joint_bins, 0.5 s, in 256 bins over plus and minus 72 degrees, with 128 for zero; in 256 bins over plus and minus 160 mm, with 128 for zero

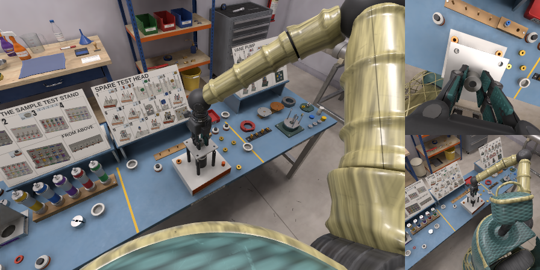R joints 118 35 39 116 -82 -51 51, 650 -166 236, 0 0 -100, 30 -95 1, 29. Torso joints 838. Head -16 48. Camera 126 -23 885, 64 -19 -74, -28 -96 0

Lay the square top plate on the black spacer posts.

124 126 126 127 124 132 131 43 128 128 128
